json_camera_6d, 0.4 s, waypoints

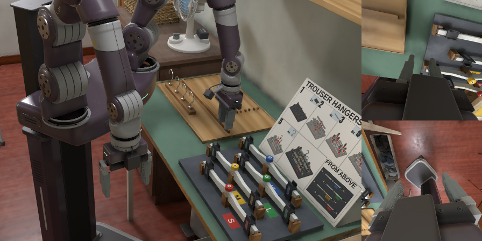R -134 156 1091, -6 84 54, -86 24 -46, 94. L 153 6 1524, -6 85 53, 40 50 -77, 36. Base. Camera 931, 6 -84 -53
{"right": {"position": [-0.134, 0.156, 1.091], "rotation": [0.515, 0.486, -0.706, -0.855, 0.235, -0.462], "gripper": 0.094}, "left": {"position": [0.153, 0.006, 1.524], "rotation": [0.915, -0.166, 0.367, 0.398, 0.505, -0.766], "gripper": 0.036}, "base": [0.000, 0.000, 0.000]}

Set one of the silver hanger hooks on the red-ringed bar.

{"right": {"position": [-0.134, 0.156, 1.091], "rotation": [0.515, 0.486, -0.706, -0.855, 0.235, -0.462], "gripper": 0.094}, "left": {"position": [0.121, -0.035, 1.586], "rotation": [0.997, 0.071, -0.013, -0.049, 0.533, -0.845], "gripper": 0.033}, "base": [0.000, 0.000, 0.000]}
